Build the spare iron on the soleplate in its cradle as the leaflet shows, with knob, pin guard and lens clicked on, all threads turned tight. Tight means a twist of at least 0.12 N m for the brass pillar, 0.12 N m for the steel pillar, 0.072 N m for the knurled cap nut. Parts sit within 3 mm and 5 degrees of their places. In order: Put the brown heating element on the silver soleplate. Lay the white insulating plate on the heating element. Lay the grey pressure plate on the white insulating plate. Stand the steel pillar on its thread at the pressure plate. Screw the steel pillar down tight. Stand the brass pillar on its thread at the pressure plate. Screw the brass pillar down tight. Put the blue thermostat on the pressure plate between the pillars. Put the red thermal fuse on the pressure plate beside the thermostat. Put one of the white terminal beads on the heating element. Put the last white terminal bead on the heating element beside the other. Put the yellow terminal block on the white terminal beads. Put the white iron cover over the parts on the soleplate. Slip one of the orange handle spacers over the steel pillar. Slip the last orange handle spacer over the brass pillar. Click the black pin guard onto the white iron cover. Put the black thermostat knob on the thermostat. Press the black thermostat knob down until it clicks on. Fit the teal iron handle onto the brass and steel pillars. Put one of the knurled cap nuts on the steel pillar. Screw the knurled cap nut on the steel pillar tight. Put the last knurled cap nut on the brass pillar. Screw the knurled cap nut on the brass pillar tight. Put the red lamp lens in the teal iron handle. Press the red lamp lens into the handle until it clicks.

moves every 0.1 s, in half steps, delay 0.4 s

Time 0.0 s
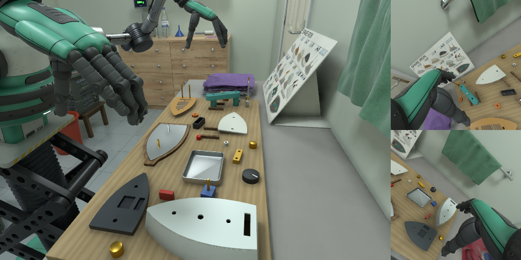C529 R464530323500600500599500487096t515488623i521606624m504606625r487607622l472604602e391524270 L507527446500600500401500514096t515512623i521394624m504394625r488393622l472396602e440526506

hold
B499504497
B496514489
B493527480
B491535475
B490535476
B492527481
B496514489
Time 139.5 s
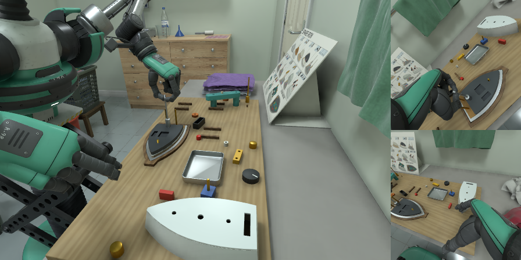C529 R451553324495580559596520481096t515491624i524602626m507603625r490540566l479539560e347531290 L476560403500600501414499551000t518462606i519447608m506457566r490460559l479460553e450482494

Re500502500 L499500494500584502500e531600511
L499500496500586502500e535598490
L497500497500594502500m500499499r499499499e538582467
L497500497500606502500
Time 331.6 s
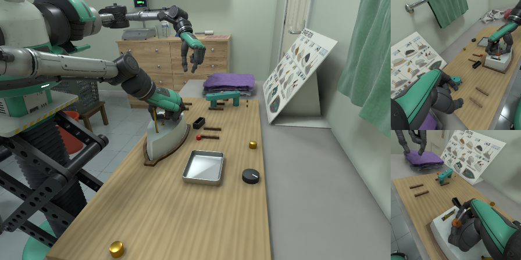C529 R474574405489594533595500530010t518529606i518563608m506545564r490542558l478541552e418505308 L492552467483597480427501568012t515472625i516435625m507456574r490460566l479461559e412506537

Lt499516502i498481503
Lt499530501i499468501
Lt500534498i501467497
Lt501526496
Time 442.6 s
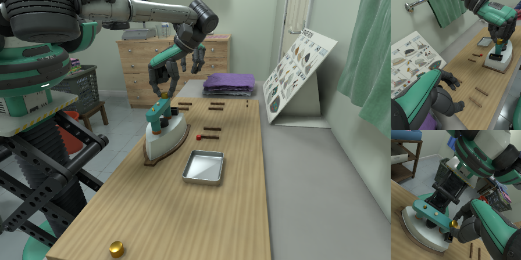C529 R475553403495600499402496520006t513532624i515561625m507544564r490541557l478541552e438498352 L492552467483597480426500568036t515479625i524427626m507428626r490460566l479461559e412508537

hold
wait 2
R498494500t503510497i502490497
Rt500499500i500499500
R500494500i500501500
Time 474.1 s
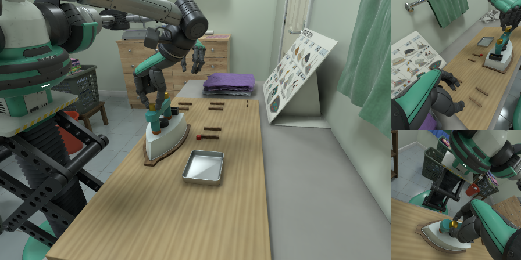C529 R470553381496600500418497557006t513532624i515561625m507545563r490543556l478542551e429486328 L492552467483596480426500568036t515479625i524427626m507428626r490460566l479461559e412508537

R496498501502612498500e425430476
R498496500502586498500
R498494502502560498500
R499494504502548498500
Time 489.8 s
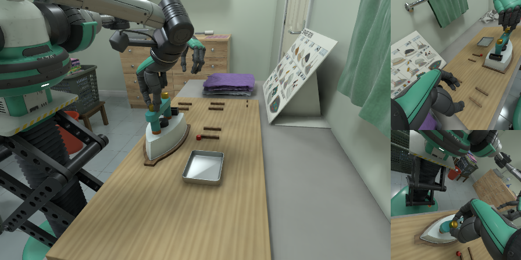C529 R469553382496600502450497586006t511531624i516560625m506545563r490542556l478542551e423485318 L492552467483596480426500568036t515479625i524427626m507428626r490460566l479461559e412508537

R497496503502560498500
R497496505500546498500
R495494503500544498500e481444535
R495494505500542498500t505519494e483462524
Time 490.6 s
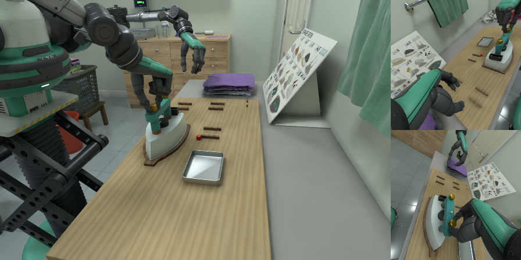C529 R470553381500600502562498578006t518532624i516561626m506545563r490543556l478542551e402462314 L492552467483597481426500568036t515479625i524427626m507428626r490460566l479461559e412508537

hold
Rt503517495i502485495
R495492507t502507498i501494498
R495492507500496498500t501500500i500501500
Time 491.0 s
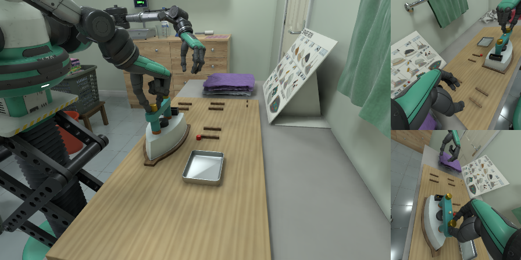C529 R470553381500600502570498572006t517532624i516561625m506545563r490543556l478542551e401460315 L492552467483597481426500568036t515479625i524427626m507428626r490460566l479461559e412508537

R493496506500476498500t501499500
R493502504502450498500t501499500i500502500
R495504497502426498500t501499500i500502500
R501502494502406498500t500496500i500505500m500500501
R502500498502394500500t499494500i500505500m500501503r500500503l500499501
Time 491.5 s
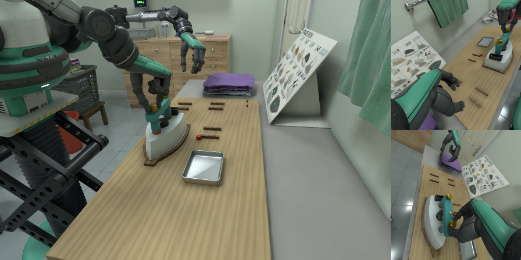C529 R470553381500600502568499573009t516529625i515562626m506545563r490543556l478542551e401460315 L492552467483597481426500568036t515479625i524427626m507428626r490460566l479461559e412508537

R500500502502386500500t498495500i500504500m500499506r500499504l500498503
R499500504502382500500m500500506r500498507l500498505
R498500502502382500500t498499500m500499504l501499503e579522577
R498500502500382500500t499501500m500500502r500500503l501499505
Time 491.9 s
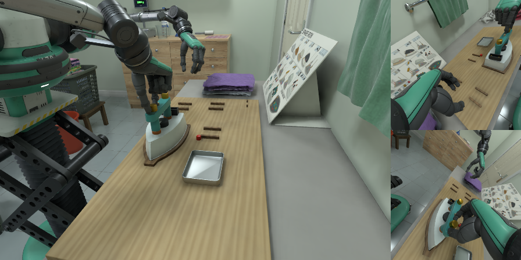C529 R469553381499600503516497599013t517527625i516566626m506545563r490543556l478542551e406481303 L492552467483597481426500568036t515479625i524427626m507428626r490460566l479461559e411508537

R498500502500382498500m500500502r500500502l501499504
R498502502500384498500m500500502r500499503
R498500500500384498500m500500502
R498500500498382498500m500500502l500500501
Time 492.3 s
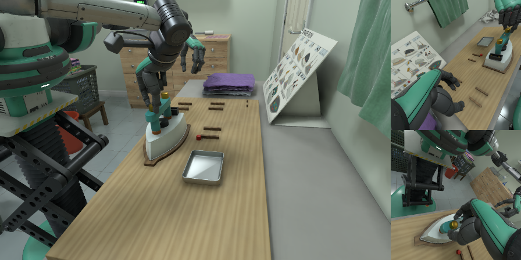C529 R469553381497600503436495577018t515524625i516569626m507545569r490541563l478540555e421491314 L492552467483597481426500568036t515479625i524427626m507428626r490460566l479461559e412508537

R500500502497382497500e517472566
R500498502497382497500m500500502e504450554
R500498500497382497500e493438541
R498498500500382498500t498501499m500499501
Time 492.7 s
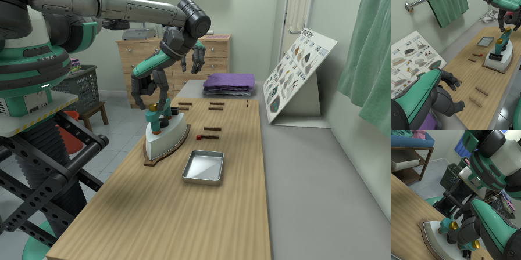C529 R469553381495600502401495512017t515525625i516569626m507544571r490540565l479539559e432494331 L492552467483597481426500568036t515479625i524427626m507428626r490460566l479461559e412508537

R496498501500382498500t495503499e484454502
R496500501500382498500t494502499
R500498500500384498500
R502498500500384498500t499500500
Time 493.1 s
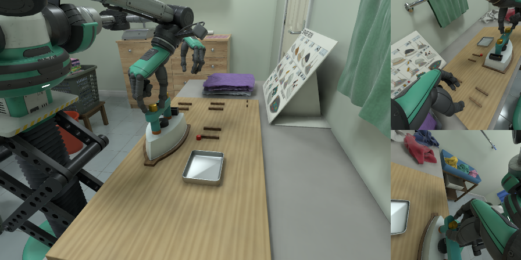C529 R470553381497600498434496425019t521522625i516569626m507544574r490540566l478539559e434485343 L492552467483597480426500568036t515479625i524427626m507428626r490460566l479461559e412508537

R502498498500384498500e460468441
R500498500500384498500t501500500e456486424
R500498502500384498500
R500498502502384498500
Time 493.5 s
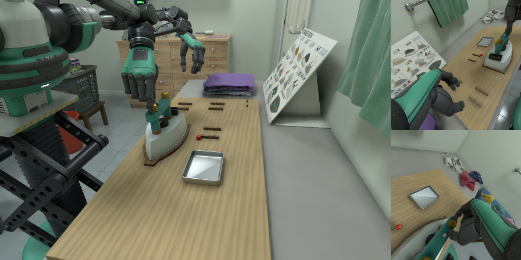C529 R469553381499600497504497400016t514525624i516569626m507543574r490540566l478539559e430477339 L492552467483597480426500568036t515479625i524427626m507428626r490460566l479461559e412508537

R500496500502386500500
R500498500500416500500
R500498500502460498500
hold
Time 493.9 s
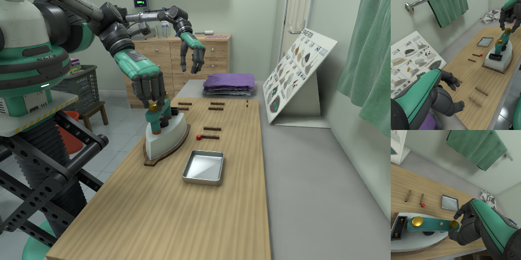C529 R470553382502600498585497447016t515525624i516569626m507543574r490540566l478539559e421474323 L492552467483597480426501568036t515479625i524427626m507428626r490460566l479461559e412508537

hold
Ri499498499
Rt500504500i499494499
R499502496i500495500
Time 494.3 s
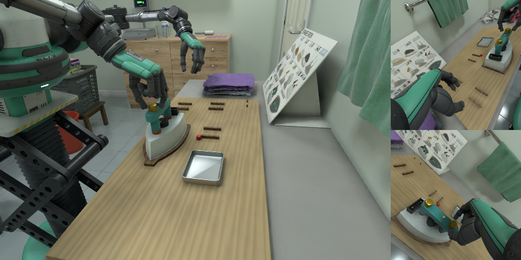C529 R470553382503600500600497495016t515525624i516569626m507543574r490540566l478539559e410477309 L492552467483597480426500568036t515479625i524427626m507428626r490460566l479461559e412508537

R499502496498500502500t500504500
Rt500504500i500496500
Ri500495500
R500500500500504498500t500504500i500499500
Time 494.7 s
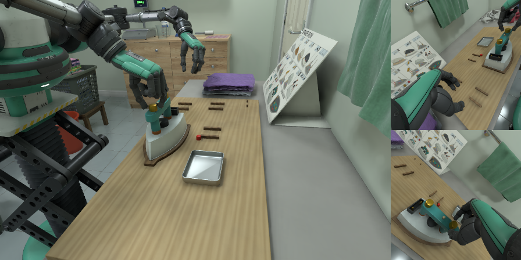C529 R470553382503600500600497494013t515527624i515566625m507543574r490540566l478539559e410478308 L492552467483597480426500568036t515479625i524427626m507428626r490460566l479461559e412508537

R500500500500524498500i501495499e515486521
R500502500500546500500t501511497i502489496m500500498r500500498l501500498
R500502500500570502500t502516494i503482493m500500497r500500497
R500502500500590502500t502517494m500500497l501500497
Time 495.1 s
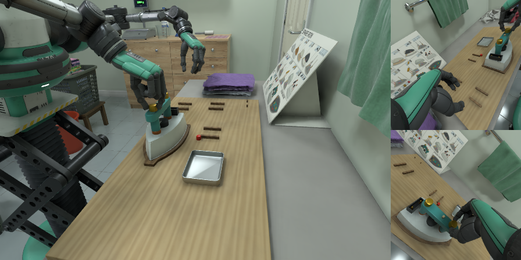C529 R470553382502600499600498494008t515530624i515563626m507543574r490540566l478539559e410478308 L492552467483597480426500568036t515479625i524427626m507428626r490460566l479461559e412508537

R500500498498598500500t502515495i502485495m500500497r500500497l501500497
R500500498498598500500t502517494i502484494m500500497r500500497e550504579
R500500498498598500500m500500497l500500498
R500500498498600500500m500500497r500500497l500500498
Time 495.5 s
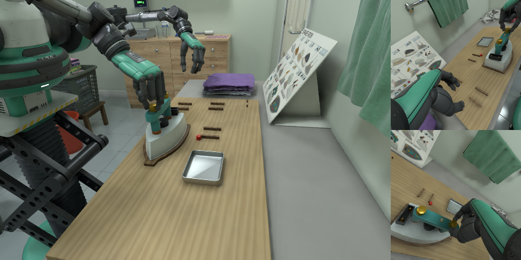C529 R470553381502600499593498463006t515531624i516561625m507543572r490540564l479539558e416475316 L492552467483597481426500568036t515479625i524427626m507428626r490460566l479461559e412508537

R500500498498600500500t503517495m500500497l500500498
R500500498500598500500e525520546
R500500498500598500500i502485495m500500497r500501498l500501498e514502544
R500500498498592500500
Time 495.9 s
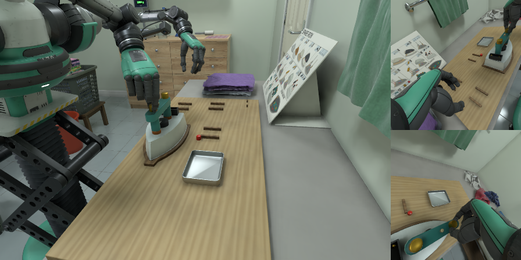C529 R470553381500600497536497407006t515531624i516560625m507544568r490540561l479539555e426476332 L492552467483597480426500568036t515479625i524427626m507428626r490460566l479461559e412508537

R500500498498558500500
Rm500501498r499501499l500501499
hold
R500500498500500500500
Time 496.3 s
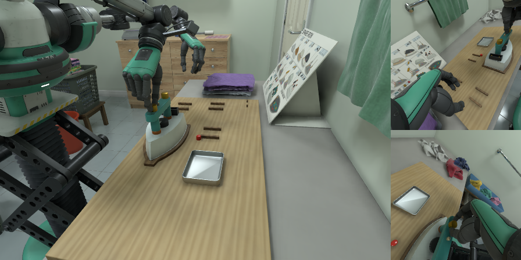C529 R470553381498600496464496407006t514531624i516560625m507544565r490540558l479540553e432480342 L492552467483597480426500568036t515479625i524427626m507428626r490460566l479461559e412508537

Rt505518495r500501499l500501499
hold
Rt504513496i502489496
Rt501504499i500496499
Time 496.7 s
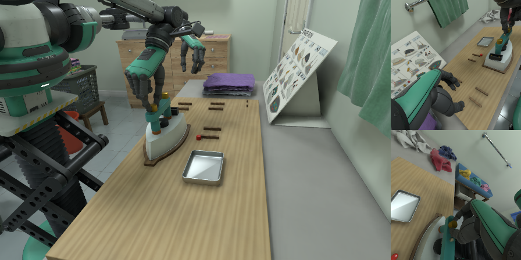C529 R470553381497600496449496414007t513531624i516560625m507545563r490541557l478541551e433481344 L492552467483597480426500568036t515479625i524427626m507428626r490460566l479461559e412508537

R500498498500496500500t500499500i500501500r500499501l500499501
R500498500500472500500t500499500
R500498502498452500500t500499500i500502500
R498498502498464500500t500498500i500502500
Rt500496500i500505500m500500502r500500501l501500501
Rt501496500i500505500r500500503
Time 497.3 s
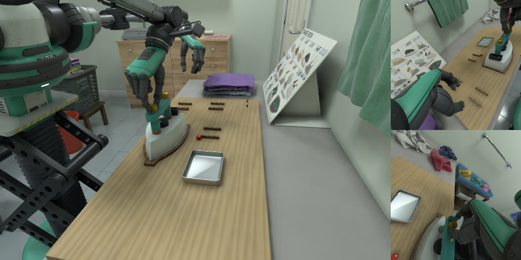C529 R470553381497600497450496414009t513529624i515561625m507545563r490542556l478542551e433481344 L492552467483597480426500568036t515479625i524427626m507428626r490460566l479461559e412508537

Rt501498500m500498507r500499503l501499505
Ri500502500m499498508r500501505l500499504
Rt501504500i499498500m499499509r500500507l500499506
R500498502500500498500t501506500i500496500r500500505
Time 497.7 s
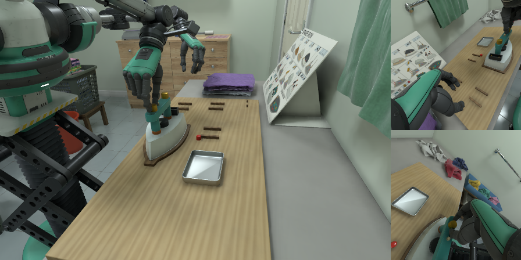C529 R470553381498600495471495404012t513527624i515564625m507545563r490541557l478541552e432480344 L492552467483597480426500568036t515479625i524427626m507428626r490460566l479461559e412508537

Rm500501503
Rt500504500i500495500
Rt500504500i500496500
Rt500499500i500498500
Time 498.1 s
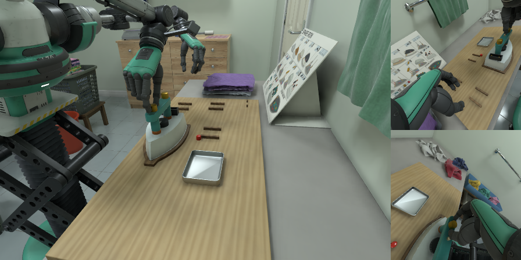C529 R470553381498600495471495404015t514525624i515568625m506543571r490541563l478540557e432480344 L492552467483597480426500568036t515479625i524427626m507428626r490460566l479461559e412508537

Rt501507498i501493498m500500499r500500499
R500500500502508498500t502515495i503485495m500500497r500500497l501500498
R500500500502518498500t502521492i503480492
R500498500500528500500t502520493m500500497r500500497l501501497
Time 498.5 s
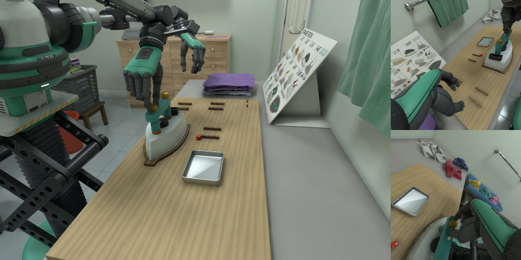C529 R470553381499600495471495404008t515530625i515564626m506543574r490540566l478539559e432479344 L492552467483597480426500568036t515479625i524427626m507428626r490460566l479461559e412508537

R500498500500534502500t502520493i503480492m500500497r500500497e504506507
R500498500500536500500m500500497l500500498
R498498500500538500500t504520493i503481493m500500497r500500497l500500498
R498498500500538500500t506520493m500500497l500500498
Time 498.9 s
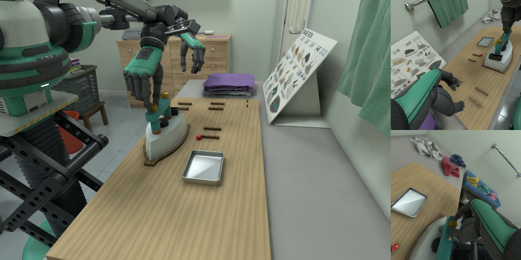C529 R470553381499600496462496407006t514532624i515562625m506544572r490540563l479540557e432480344 L492552467483597480426500568036t515479625i524427626m507428626r490460566l479461559e412508537

R498498500500538500500
R498498500500538500500m500500497r500501497l500501498
R498498500500538500500
R498498500500538500500m500500497l500501498
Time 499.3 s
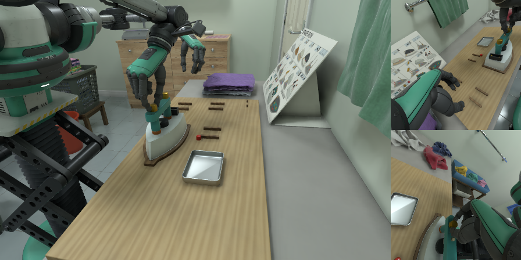C529 R470553381498600496441496419006t512532624i515561625m506544569r490540561l479540555e433482345 L492552467483597481426500568036t515479625i524427626m507428626r490460566l479461559e412508537

R500498500500538500500
R498498500500538500500m500501498r499501499l500501499
R498498502502538500500
R498498502502538500500
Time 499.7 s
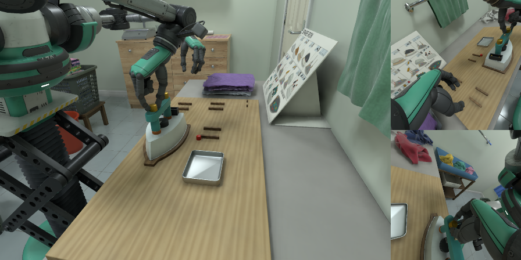C529 R470553381497600496419496442006t513532624i515561625m507544565r490541557l478541552e434484344 L492552467483597480426500568036t515479625i524427626m507428626r490460566l479461559e412508537

R498498500500538500500e498498490
R498498502500538500500t507521493r500501499
R500498500500538500500
R500498498500540500500
